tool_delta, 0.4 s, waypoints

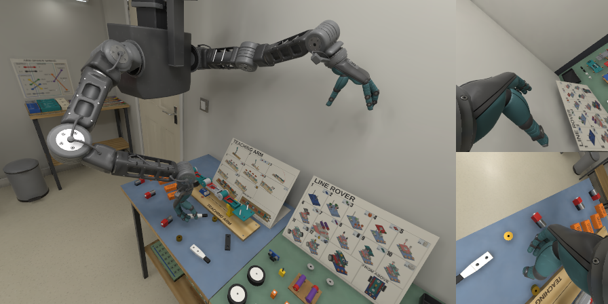R -90 667 637, 57 81 -12, -74 57 35, 33, tips 15 23 124, 23 71 126, 7 71 125, -10 40 66. L 406 139 658, 25 96 15, -84 14 52, 96, tips 15 12 123, 21 -106 124, 4 -106 125, -13 -107 122. Base. Camera 1591, 5 47 88, 100 -10 0

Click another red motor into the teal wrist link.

R513570439443515513500t500499500r500500499 L500500500t500500500i500500500m500500500
